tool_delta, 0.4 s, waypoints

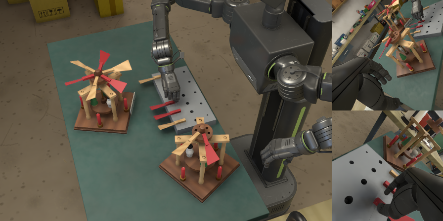R 17 1171 1085, 1 100 0, 32 0 -95, 11, tips 13 24 105, 13 57 105, 5 37 62, -8 34 55, -18 33 50. L 307 970 650, 0 100 0, 96 0 -28, 36, tips 12 -15 104, 18 -63 105, 3 -64 105, -10 -64 102, -23 -66 92. Base. Camera 1233, -1 75 66, 100 1 0

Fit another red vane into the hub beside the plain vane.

R500500517500499500491t500507500i500494500m500500499r500500500l500500499 L500500500500500500501t500500500i500500500m500500500r500499500 B500500500
